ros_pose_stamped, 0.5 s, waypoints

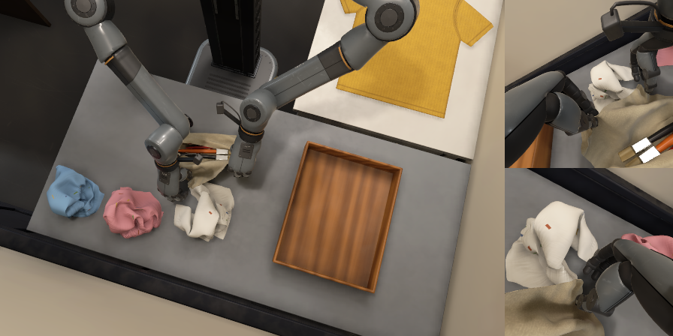R 611 101 50, -22 20 -96, 96 -11 -24, 36, tips 17 20 123, 26 73 125, 6 73 124, -15 73 121. L 526 231 131, 6 -16 -99, -99 -15 -4, 0, tips 17 -39 124, 24 -51 125, 6 -47 125, -13 -48 121. Base. Camera 721 349 1165, -19 -6 -98, -30 95 0
right_pose: {position: {x: 0.6112, y: 0.1007, z: 0.0495}, orientation: {x: -0.743, y: -0.652, z: 0.016, w: 0.148}}
right_gripper: {position: 0.0365}
right_thumb: {thumb_x: 0.0169, thumb_y: 0.0202, thumb_z: 0.1232}
right_index: {index_x: 0.0259, index_y: 0.0731, index_z: 0.1245}
right_middle: {middle_x: 0.0056, middle_y: 0.0733, middle_z: 0.1242}
right_ring: {ring_x: -0.0149, ring_y: 0.0734, ring_z: 0.1211}
left_pose: {position: {x: 0.5263, y: 0.2308, z: 0.1308}, orientation: {x: 0.756, y: -0.649, z: 0.076, w: 0.041}}
left_gripper: {position: 0.0000}
left_thumb: {thumb_x: 0.0165, thumb_y: -0.0386, thumb_z: 0.1242}
left_index: {index_x: 0.0238, index_y: -0.0509, index_z: 0.1250}
left_middle: {middle_x: 0.0056, middle_y: -0.0470, middle_z: 0.1247}
left_ring: {ring_x: -0.0126, ring_y: -0.0479, ring_z: 0.1210}
base: {forward: 0.0000, left: 0.0000, turn_left: 0.000}

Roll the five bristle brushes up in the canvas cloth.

right_pose: {position: {x: 0.6093, y: 0.1019, z: 0.0397}, orientation: {x: -0.743, y: -0.652, z: 0.015, w: 0.148}}
right_thumb: {thumb_x: 0.0170, thumb_y: 0.0202, thumb_z: 0.1232}
right_index: {index_x: 0.0260, index_y: 0.0733, index_z: 0.1245}
right_ring: {ring_x: -0.0151, ring_y: 0.0728, ring_z: 0.1211}
left_pose: {position: {x: 0.5263, y: 0.2305, z: 0.1310}, orientation: {x: 0.756, y: -0.649, z: 0.076, w: 0.041}}
left_thumb: {thumb_x: 0.0205, thumb_y: -0.0677, thumb_z: 0.1110}
left_index: {index_x: 0.0218, index_y: -0.0323, index_z: 0.1162}
left_middle: {middle_x: 0.0056, middle_y: -0.0395, middle_z: 0.1205}
left_ring: {ring_x: -0.0131, ring_y: -0.0483, ring_z: 0.1210}
base: {forward: 0.0002, left: 0.0000, turn_left: 0.000}
